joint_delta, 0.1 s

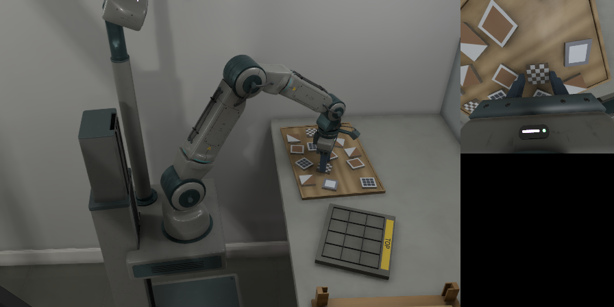R joints -16 27 1 100 -1 52 46, 547 145 35, 0 0 -100, -49 -87 0, 51. Torso joints 390. Base. Camera 82 -1134 1096, 9 79 -61, 99 -13 -3

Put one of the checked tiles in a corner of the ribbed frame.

R502507501504499489495500 B500500500
